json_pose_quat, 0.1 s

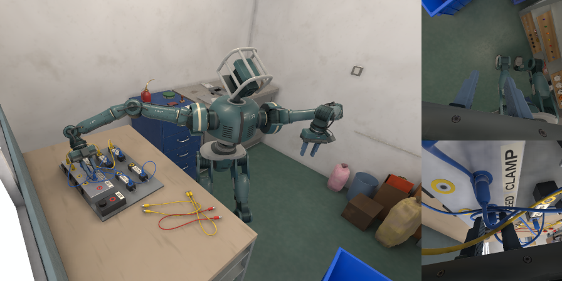R 175 -734 85, 53 38 -76, -61 79 -2, 24. L 363 262 257, -2 -2 -100, -17 -99 3, 40. Base. Camera 1095 -415 817, -82 23 -52, 21 97 8
{"right": {"position": [0.175, -0.734, 0.085], "rotation": [0.331, -0.304, 0.888, 0.100], "gripper": 0.024}, "left": {"position": [0.363, 0.262, 0.257], "rotation": [0.012, 0.996, -0.083, -0.008], "gripper": 0.040}, "base": [0.000, 0.000, 0.000]}

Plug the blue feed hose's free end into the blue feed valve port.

{"right": {"position": [0.164, -0.740, 0.111], "rotation": [0.317, -0.315, 0.891, 0.084]}}
